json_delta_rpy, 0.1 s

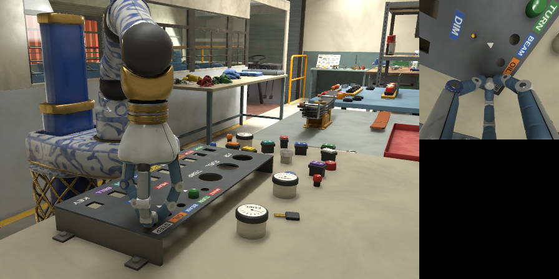R 510 -429 67, -1 -1 -100, 100 -6 0, 16, tips 0 -15 146, 14 8 146, -14 8 146. Base. Camera 847 -855 322, -46 85 -24, 88 48 1

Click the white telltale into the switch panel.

{"arm": {"grip": 0.01}}
